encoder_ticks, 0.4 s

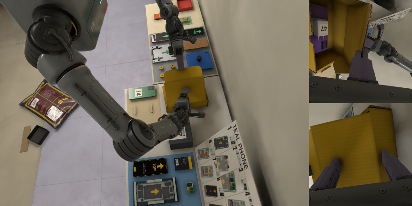R joints 52 36 -119 81 12 17 -53, 399 -48 880, 17 84 -51, 12 -53 -84, 86. L joints 34 54 -85 102 -9 14 -55, 366 69 974, 19 -88 -43, 9 -42 90, 2. Torso joints 617. Base. Camera 415 -652 1868, -16 50 -85, 99 9 -13
2638,2460,693,2967,2183,2238,1450,86,2429,2660,1079,3212,1945,2204,1423,2,617,0,0,2048

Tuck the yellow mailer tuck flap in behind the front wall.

2638,2460,693,2967,2183,2237,1450,86,2339,2595,1103,3039,2070,2478,1395,0,617,0,0,2048
